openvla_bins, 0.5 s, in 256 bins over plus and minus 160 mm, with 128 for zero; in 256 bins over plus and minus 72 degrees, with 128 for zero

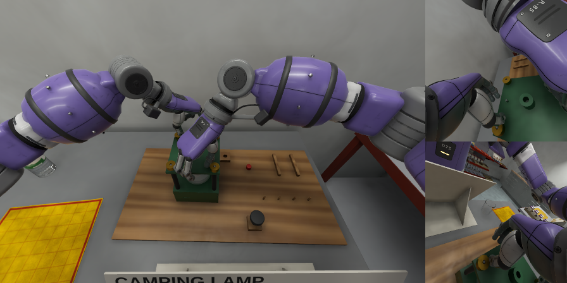R -31 67 415, -1 68 73, -82 41 -39, 35, tips 13 26 123, 24 75 126, 6 75 125, -10 40 66. L -67 -31 506, 0 68 73, -82 42 -39, 36, tips 18 -25 123, 24 -75 125, 7 -76 126, -10 -40 66. Base. Head 0 47. Camera 1287, 0 -68 -73

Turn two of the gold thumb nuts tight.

145 133 123 128 128 128 122 131 124 128 128 128 128 128 128 128 128 128 128 110 123 132 128 128 128 120 125 131 128 128 128 128 128 128 128 128 128 128 128 128 128 128 128
